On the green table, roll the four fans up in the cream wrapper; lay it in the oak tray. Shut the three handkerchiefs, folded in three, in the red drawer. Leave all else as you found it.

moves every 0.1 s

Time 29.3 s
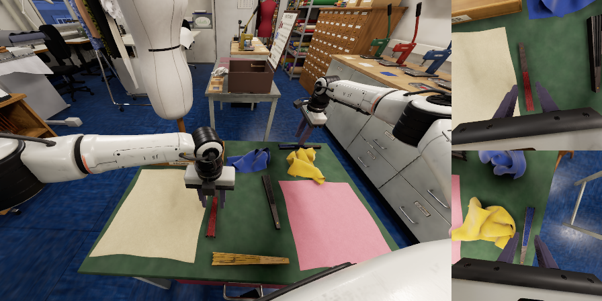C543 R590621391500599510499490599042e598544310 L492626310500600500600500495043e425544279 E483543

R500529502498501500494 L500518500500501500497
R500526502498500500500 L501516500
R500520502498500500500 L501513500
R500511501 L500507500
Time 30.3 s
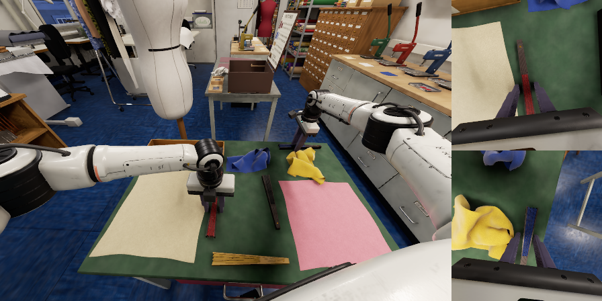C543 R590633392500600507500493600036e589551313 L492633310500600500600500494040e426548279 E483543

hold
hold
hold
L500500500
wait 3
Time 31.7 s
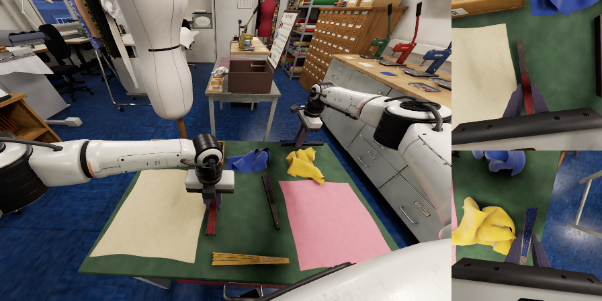C543 R589625391501600507502493600024e593547312 L491628310500600501600500499023e425545279 E483543

R498464493 L497478501499493500500
R498473493500501500500 L496485501499492500500
R498483493 L495493501500490500500
R498489492 L493497501500489500500
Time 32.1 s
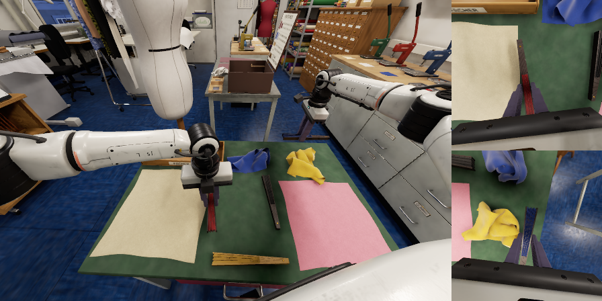C543 R589614388501600508503492600024e599541309 L489623311500600500599500513023e423542279 E483543

R497491492 L492498502500489500500
R496491491 L491498501500488500500
R496492491499500501500e507493495 L489498501500486500500
R496492491e506491496 L488498502500485500500
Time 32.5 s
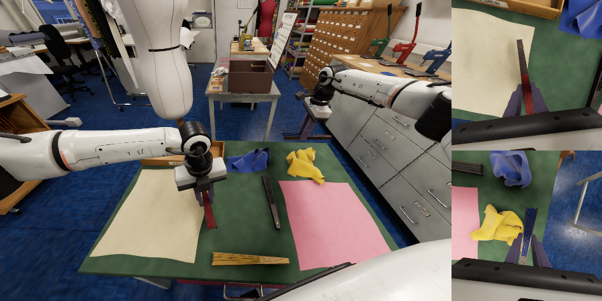C543 R587610384500600507503493600024e604538306 L485622311500600500595500533023e419541277 E483543

R495492491499500500500e506494495 L487498502500485500500
R494493490 L486499502500485500500
R494493490 L485499502500484500500
R494494489499500500500 L484499502500483500500
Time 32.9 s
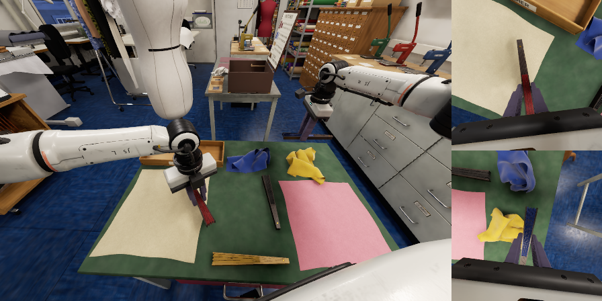C543 R585607379500600506503494600024e607536304 L479621312500600500584500555023e415540275 E483543

R494495488 L484499501500482500500
R493495489499500500500 L483499502499483500500
R492495489 L482499502499483501500
R492496488499500501500 L482499502500482501500
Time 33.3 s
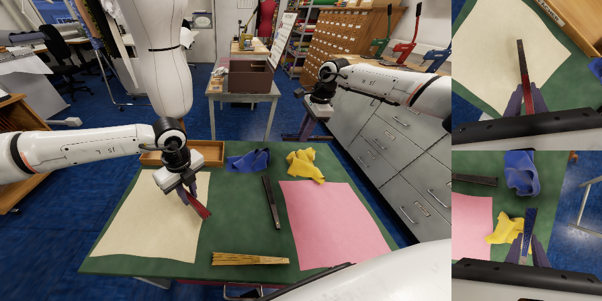C543 R581605374501600506503494600024e610535301 L471621313500600500566501575023e410540273 E483543

R492497487498500501500 L483499502500482500500
R492497486 L482500502500483500500
R492497487 L482500502500484500500
R492497486499500500500 L482499501500484500500
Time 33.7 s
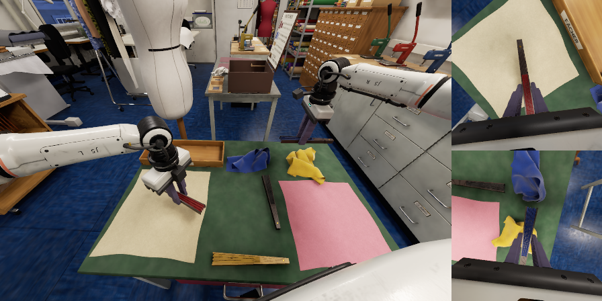C543 R578603368500600504503496600024e612534299 L463621314500600500544500590023e404540270 E483543

R492498485 L483499502500484500500
R491499485499500500500 L483500502500484500500
R491499485498500500500 L483501502500485500500
R491499484 L483503501500486500500
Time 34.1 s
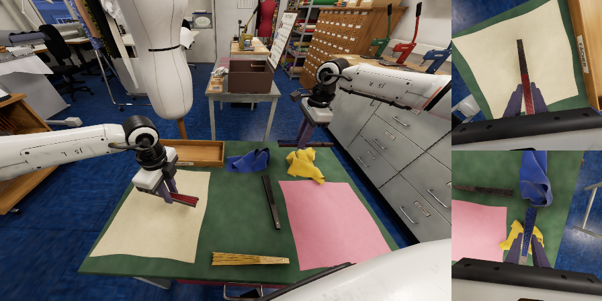C543 R574603362500600502504498600024e615534297 L455621314500600500521500598023e400540266 E483543

R490500483 L482507501500486500500
R489500481498500500500 L483515502500488500500
R489500481 L486521502500490501500
R491500484 L492520501500494501500
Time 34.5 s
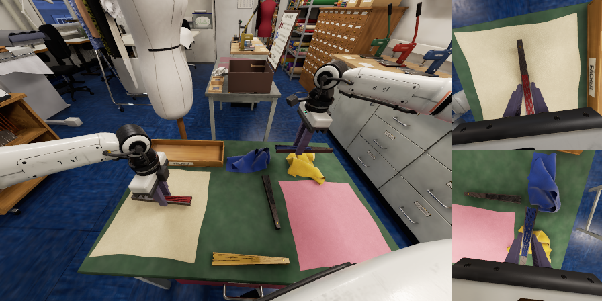C543 R570603353501600501504499600024e617534295 L449628315500600499504501600023e397543264 E483543

R494500487499500501500 L497515500e499504499
R496500491 L500511500501500500500e499502499
R497500494 L500508500e499502499
R498500496 L500505500
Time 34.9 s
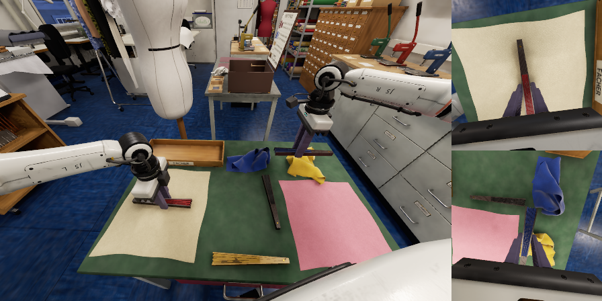C543 R568603350500600500504500600024e618535294 L448632315500600500504500600023e397544264 E483543

hold
R500500500
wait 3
L500499500500500500510
L500499500500500500503
